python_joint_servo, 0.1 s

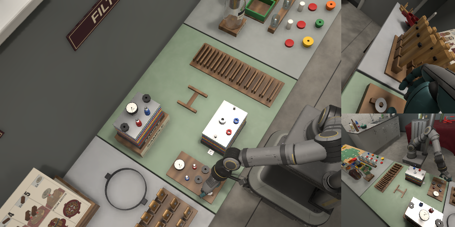R joints 81 -41 122 95 73 41 -62, 327 458 843, 0 0 -100, 34 94 0, 21, tips 13 16 91, 14 63 92, 5 36 62. Torso joints 430. Base. Camera 220 682 2215, 28 -28 -92, -83 -56 -8
arm.servo_j([1.417, -0.716, 2.127, 1.666, 1.282, 0.716, -1.077])
arm.gripper.move(0.021)
arm.move_thumb(0.013, 0.016, 0.091)
arm.move_index(0.014, 0.063, 0.092)
arm.move_middle(0.005, 0.036, 0.062)
torso.move(0.430)
base.move(0.000, 0.000, 0.000)

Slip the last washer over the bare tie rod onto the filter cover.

arm.servo_j([1.437, -0.737, 2.156, 1.672, 1.322, 0.695, -1.114])
arm.move_middle(0.005, 0.037, 0.062)
